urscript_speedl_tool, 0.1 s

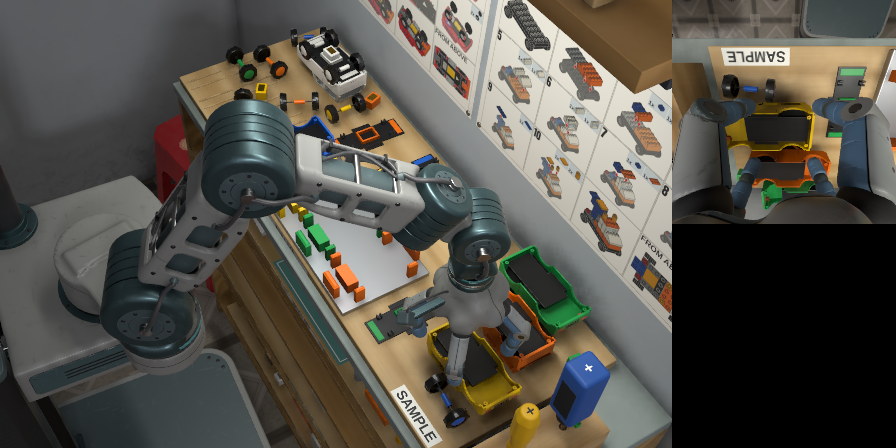R 183 1046 642, 6 100 3, 27 -5 96, 105, tips 0 -62 158, 62 0 157, 0 62 158, -62 0 158. Base. Camera 1135, 0 78 63, 100 0 0

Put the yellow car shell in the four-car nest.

speedl(in_tool([0.006, 0.002, 0.052, 0.00, 0.00, 0.00]), a=5)
rq_move(88)
set_thumb([0.000, 0.000, 0.000])
set_index([0.000, 0.000, 0.000])
set_middle([0.000, 0.000, 0.000])
set_ring([0.000, 0.000, 0.000])
set_base([0.000, 0.000, 0.00])
